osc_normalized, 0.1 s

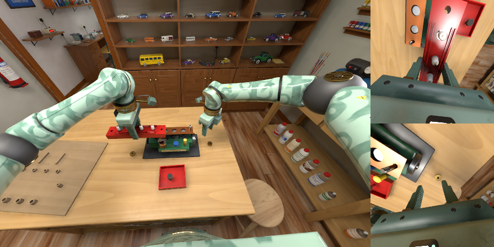R 524 -143 126, 0 0 -100, 71 -70 -1, 47. L 469 169 208, -1 1 -100, -100 3 1, 48. Base. Camera 129 -5 591, 69 -5 -72, -7 -100 0

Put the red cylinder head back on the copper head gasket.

[-0.002, -0.040, -0.080, 0.001, 0.002, -0.038, 0.15, 0.085, -0.096, 0.014, 0.000, 0.000, 0.000, 0.32, 0.000, 0.000, 0.000]
